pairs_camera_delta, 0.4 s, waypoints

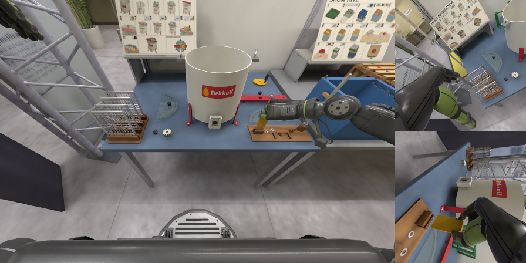R 290 -68 554, 3 -9 100, -100 -1 3, 11, tips 15 28 124, 15 64 125, 6 44 64, -10 41 57, -22 41 52. L -362 -172 255, 0 64 77, 0 77 -64, 96, tips 15 12 123, 21 -106 124, 4 -106 125, -13 -107 122, -28 -104 102. Base. Camera 1208, 0 -64 -77

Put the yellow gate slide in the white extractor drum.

R: position x=-29 y=-61 z=-75 rotation rx=+0.0 ry=+1.4 rz=-1.2 grip=-11 thumb thumb_x=+2 thumb_y=+24 thumb_z=-8 index index_x=+4 index_y=-24 index_z=-9 middle middle_x=+0 middle_y=+1 middle_z=-1 ring ring_x=+0 ring_y=+0 ring_z=+0 little little_x=+0 little_y=+0 little_z=+0 | L: position x=+0 y=+0 z=+0 | base forward=+0 left=+0 turn_left=+0.0
